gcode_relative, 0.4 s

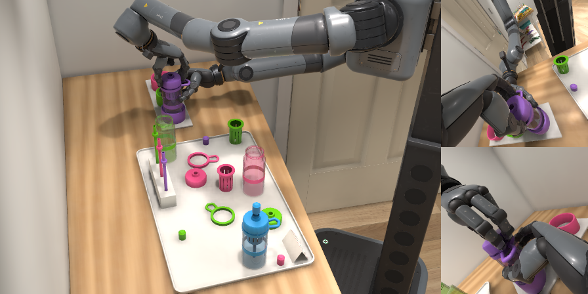R 619 111 89, 24 94 -25, 97 -25 0, 51, tips 17 13 124, 27 80 125, 6 80 125, -14 43 57. L 619 116 148, 1 -1 -100, 59 81 0, 50, tips 16 -11 123, 26 -79 124, 6 -78 125, -13 -42 57. Camera -85 1511 1183, 28 -72 -64, -93 -37 0

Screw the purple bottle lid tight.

T1 G91 G1 X0.0 Y-0.4 Z0.0 A0.0 B0.0 C0.0 S35.8
T2 G91 G1 X-0.3 Y-0.5 Z0.1 A-0.4 B0.2 C-8.2 S51.6
T2 M100 (thumb) -0.8 16.6 1.8
T2 M100 (index) 1.0 -12.2 1.5
T2 M100 (middle) 0.0 -10.3 1.9
T2 M100 (ring) -0.2 -0.4 -0.2
